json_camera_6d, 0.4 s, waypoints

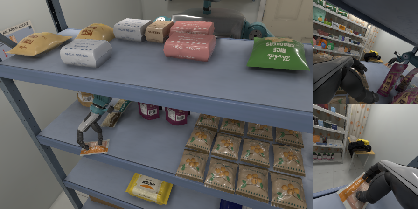R -266 167 904, 20 93 31, -92 29 -26, 39, tips 15 20 124, 21 74 125, 4 74 125. L 242 -1 900, -78 23 58, 36 -59 72, 70, tips 15 -5 124, 21 -89 125, 4 -89 125. Base. Camera 1814, -8 -79 -61
{"right": {"position": [-0.266, 0.167, 0.904], "rotation": [0.333, 0.236, -0.913, -0.921, 0.290, -0.261], "gripper": 0.039, "thumb": [0.015, 0.020, 0.124], "index": [0.021, 0.074, 0.125], "middle": [0.004, 0.074, 0.125]}, "left": {"position": [0.242, -0.001, 0.900], "rotation": [-0.505, -0.776, -0.377, 0.363, -0.588, 0.723], "gripper": 0.070, "thumb": [0.015, -0.005, 0.124], "index": [0.021, -0.089, 0.125], "middle": [0.004, -0.089, 0.125]}, "base": [0.000, 0.000, 0.000]}

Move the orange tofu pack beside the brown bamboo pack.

{"right": {"position": [-0.269, 0.164, 0.920], "rotation": [0.561, 0.216, -0.799, -0.800, 0.387, -0.458], "gripper": 0.040, "thumb": [0.015, 0.019, 0.124], "index": [0.021, 0.074, 0.125], "middle": [0.004, 0.075, 0.125]}, "left": {"position": [0.241, -0.001, 0.900], "rotation": [-0.505, -0.776, -0.378, 0.363, -0.588, 0.723], "gripper": 0.070, "thumb": [0.015, -0.004, 0.124], "index": [0.021, -0.089, 0.125], "middle": [0.004, -0.090, 0.126]}, "base": [0.000, -0.001, 0.000]}
